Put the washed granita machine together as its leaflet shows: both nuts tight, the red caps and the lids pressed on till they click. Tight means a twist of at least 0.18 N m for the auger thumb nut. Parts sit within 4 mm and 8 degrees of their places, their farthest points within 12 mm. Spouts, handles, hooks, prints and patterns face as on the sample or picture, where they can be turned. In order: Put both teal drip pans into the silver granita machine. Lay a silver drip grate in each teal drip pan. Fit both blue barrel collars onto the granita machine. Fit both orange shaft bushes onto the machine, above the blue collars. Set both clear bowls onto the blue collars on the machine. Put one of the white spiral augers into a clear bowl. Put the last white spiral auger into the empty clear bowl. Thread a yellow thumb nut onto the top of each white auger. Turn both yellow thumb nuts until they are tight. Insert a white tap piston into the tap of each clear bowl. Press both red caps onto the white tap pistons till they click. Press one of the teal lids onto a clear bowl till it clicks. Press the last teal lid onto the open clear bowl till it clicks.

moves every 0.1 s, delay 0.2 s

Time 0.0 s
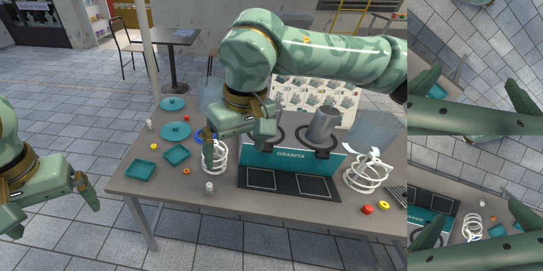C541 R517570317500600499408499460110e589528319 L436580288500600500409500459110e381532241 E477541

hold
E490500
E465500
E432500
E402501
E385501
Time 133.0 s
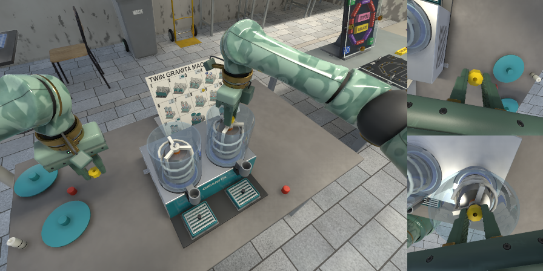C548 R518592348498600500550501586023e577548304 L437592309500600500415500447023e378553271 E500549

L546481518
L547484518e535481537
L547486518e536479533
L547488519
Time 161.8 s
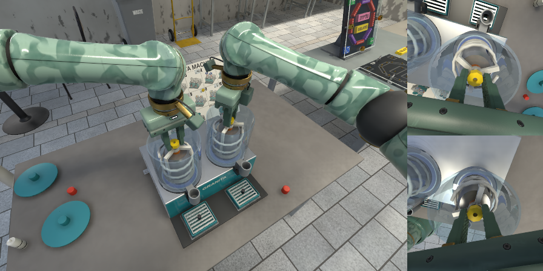C548 R518592348499600501574500568024e577547304 L482592326500600500404500471025e415527301 E500549

R499499499500553500500 L501499500500553499500e498519500
R499499499499553501500 L501499500500553499500
R499499499500553501500 L501499500500553499500
R499499499500552501500 L501499500500552499500
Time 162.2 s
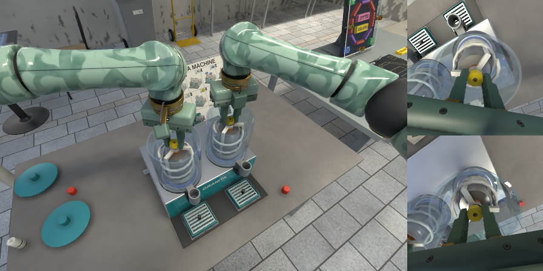C548 R518593348500600500600500505024e577542304 L481593327499600500408499539025e415534301 E500549

R499499499500553501500 L501499500500553499500
R499500499500553501500 L501499499500553499500e501519499
R498500499500553501500 L501499499499553499500
R498500499500553501500 L501499499499554499500
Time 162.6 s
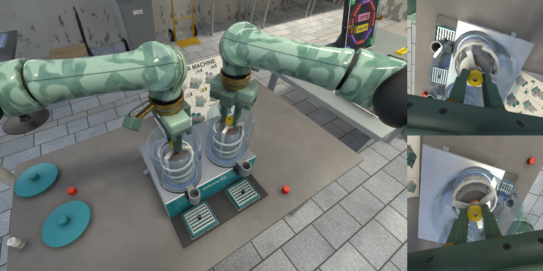C548 R518593348500600500574500433024e577537305 L481593327499600500462499592025e414540301 E500549

R499500499500552501500 L501499499499553499500
R499500499500552501500e499485500 L501499499499553500500e503518498
R499500499500552501500 L501499499499553500500
R499500499500552500500 L501499499499553500500
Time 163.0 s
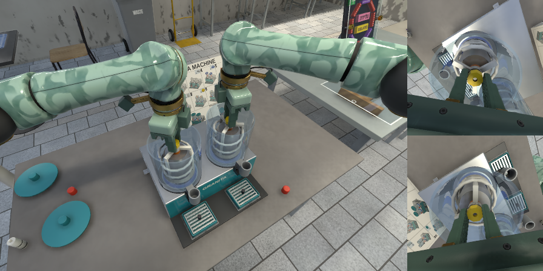C548 R518593348500600499504499400024e577531305 L481593327499600501539500592025e415548300 E500549

R499500499500552500500 L501499499499553500500
R499500499500553500500 L501499499499553500500e506518497
R499500499500553500500 L501499499499553500500
R499500499500549500500 L500499498499550500500
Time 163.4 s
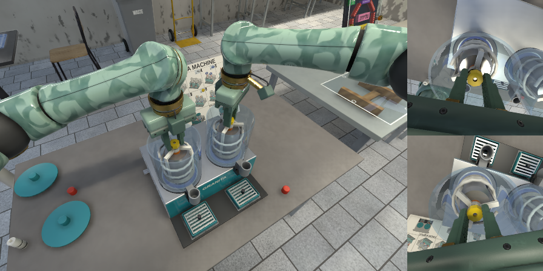C548 R518593348499600498432498426024e576526305 L481593327500600501593500538025e417555299 E500549

R499500499500531500500 L500499498499532500500
L500499499499512500500
hold
hold
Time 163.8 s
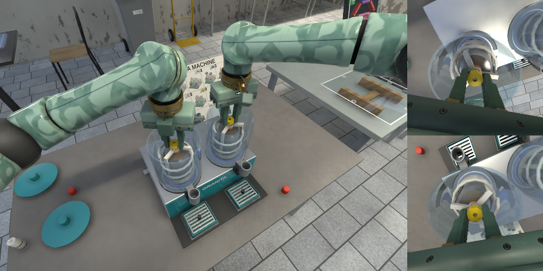C548 R518593348499600499406498465024e575522304 L481593327500600501600500491025e418559298 E500549

hold
hold
L500499498
hold
hold
R499500499501500500514 L499499498500500500513
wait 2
R499499499500499500500
